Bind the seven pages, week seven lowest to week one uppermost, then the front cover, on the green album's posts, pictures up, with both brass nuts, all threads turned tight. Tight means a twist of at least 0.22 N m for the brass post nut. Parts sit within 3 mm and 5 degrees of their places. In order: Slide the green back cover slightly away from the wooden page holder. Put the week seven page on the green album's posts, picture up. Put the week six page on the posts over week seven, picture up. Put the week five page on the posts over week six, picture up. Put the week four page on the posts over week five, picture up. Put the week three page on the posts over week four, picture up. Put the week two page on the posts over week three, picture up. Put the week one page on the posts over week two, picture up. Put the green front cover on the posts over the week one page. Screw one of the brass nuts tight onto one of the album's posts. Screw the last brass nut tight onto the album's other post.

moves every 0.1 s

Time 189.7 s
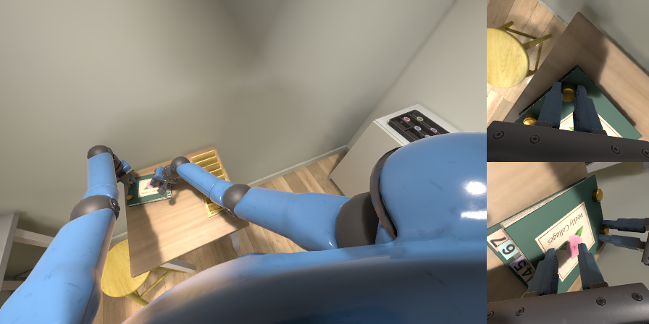C557 R399697346428570501430428500030e500631297 L368700349500600500565500576020e408618285

L499501501500493500509
L499501501500481500500
L499501501500467501500
L500501501500455500500
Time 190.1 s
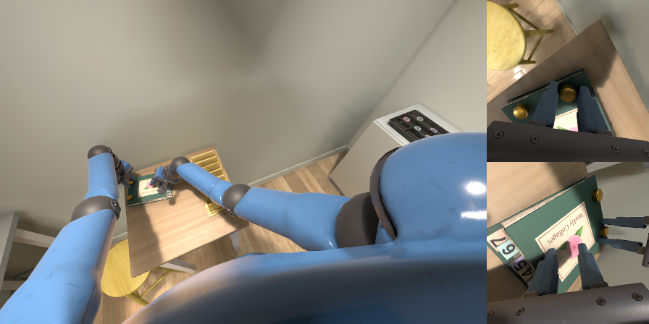C557 R399697346428570502430428500030e500631297 L368700349499600500532500595029e408619284

L500501501500447500500
L499501501500444500500
L499502501500443500500
L499501501500443500500
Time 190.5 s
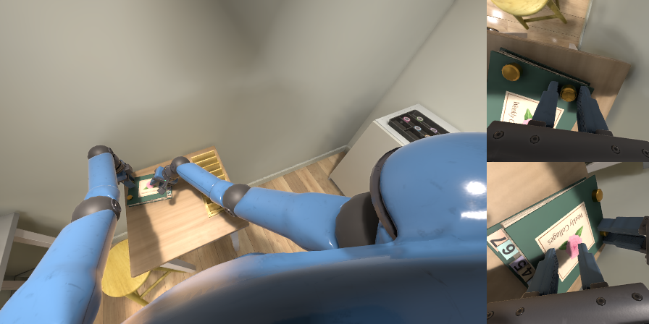C557 R399697346428570502430428500030e500631297 L369700349499600500449500586029e408619284

L499501501500444500500
L499502501500444500500
L499501501500443500500
L499501501500443500500
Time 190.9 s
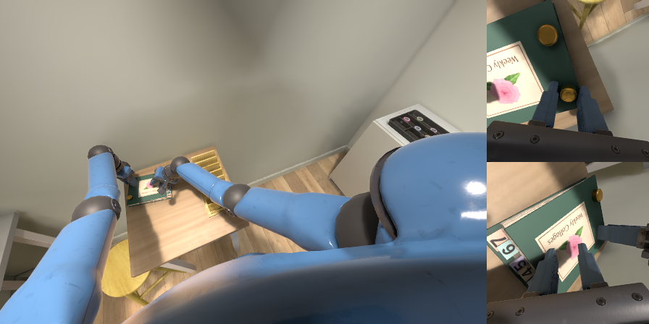C557 R399697346428570502430428500030e500631297 L369700349499600500401499516029e408619284

L499502501500444500500
L499501501500444500500
L499501501500444500500
L499501501500444500500
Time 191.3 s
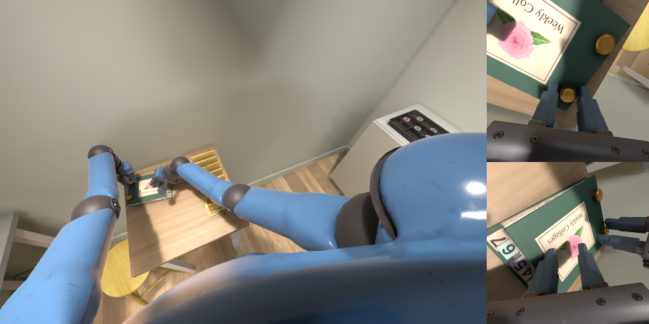C557 R399697346428570502430428500030e500631297 L369700349499600499423499436029e408618285

L499501501500443500500
L499502501501443500500
L499502501501444500500
L499501501500444500500
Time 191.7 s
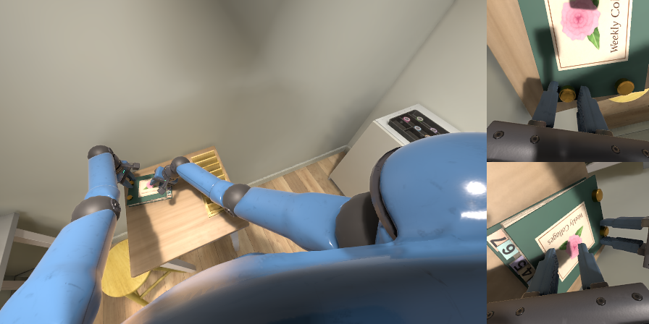C557 R399697346428570502430428500030e500631297 L369700349500600500489500401029e408619284

L499501501500444500500
L499501501500443500500
L499502501500445500500
L499501502500452500500
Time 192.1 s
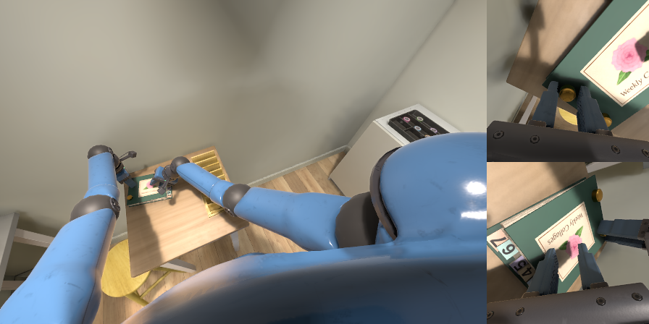C557 R399697346428570502430428500030e500631297 L368700349500600500568500427029e408618285

L499501501500461500500
L499501501500477500500
hold
L499502501500499500500
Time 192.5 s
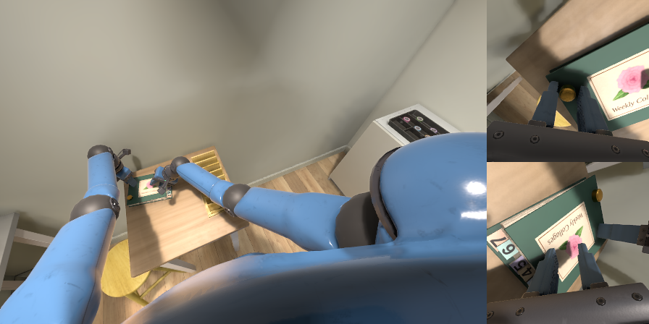C557 R399697346428570502430428500030e500631297 L368700349500600500590500457029e408618285

hold
L499501501500501500470
L499501501500503500500
L499501501500507500500
